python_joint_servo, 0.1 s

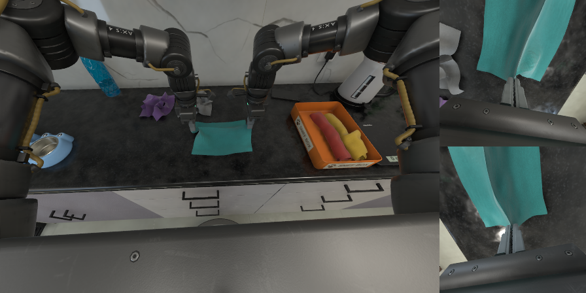R joints 110 17 -118 99 -66 18 81, 525 -149 68, -4 0 -100, 100 -1 -4, 3. L joints 109 8 -117 93 -65 20 84, 526 85 67, -5 0 -100, -100 0 5, 1. Torso joints 687. Base. Head -3 56. Camera 121 -4 521, 56 -3 -83, -5 -100 0
right.servo_j([1.917, 0.297, -2.054, 1.720, -1.157, 0.315, 1.405])
right.gripper.move(0.003)
left.servo_j([1.908, 0.139, -2.045, 1.626, -1.133, 0.357, 1.470])
left.gripper.move(0.001)
torso.move(0.687)
base.move(0.000, 0.000, 0.000)
head.move(-0.054, 0.979)

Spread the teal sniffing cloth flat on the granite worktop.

right.servo_j([1.935, 0.304, -2.041, 1.743, -1.168, 0.325, 1.420])
right.gripper.move(0.005)
left.servo_j([1.928, 0.147, -2.031, 1.651, -1.144, 0.365, 1.485])
left.gripper.move(0.000)
